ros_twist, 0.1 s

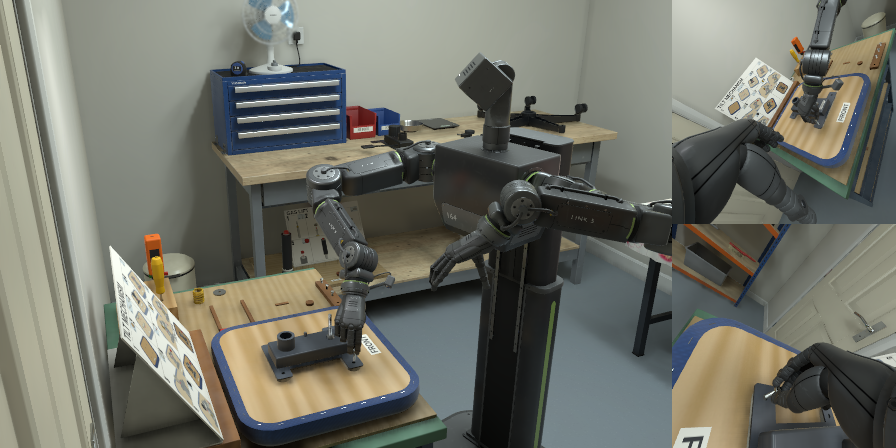R 530 43 116, 8 0 -100, 70 71 5, 3, tips 12 33 105, 20 48 106, 5 48 106, -9 34 51, -18 34 46. L 430 252 330, 0 0 -100, -71 70 0, 81, tips 13 10 103, 18 -89 104, 3 -90 105, -11 -90 102, -24 -88 86. Base. Camera 1275 1001 890, -55 -75 -36, -81 59 -1

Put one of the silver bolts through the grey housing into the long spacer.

right_twist: {linear: {x: 0.006, y: 0.002, z: -0.024}, angular: {x: 0.00, y: 0.00, z: 0.00}}
right_gripper: {position: 0.000}
right_thumb: {thumb_x: 0.000, thumb_y: 0.000, thumb_z: 0.000}
right_index: {index_x: 0.000, index_y: 0.000, index_z: 0.000}
right_middle: {middle_x: 0.000, middle_y: 0.000, middle_z: 0.000}
right_ring: {ring_x: 0.000, ring_y: 0.000, ring_z: 0.000}
right_little: {little_x: 0.000, little_y: 0.000, little_z: 0.000}
left_twist: {linear: {x: 0.000, y: 0.000, z: 0.000}, angular: {x: 0.00, y: 0.00, z: 0.00}}
left_gripper: {position: 0.081}
left_thumb: {thumb_x: 0.000, thumb_y: 0.000, thumb_z: 0.000}
left_index: {index_x: 0.000, index_y: 0.000, index_z: 0.000}
left_middle: {middle_x: 0.000, middle_y: 0.000, middle_z: 0.000}
left_ring: {ring_x: 0.000, ring_y: 0.000, ring_z: 0.000}
left_little: {little_x: 0.000, little_y: 0.000, little_z: 0.000}
cmd_vel: {linear: {x: 0.000, y: 0.000}, angular: {z: 0.00}}
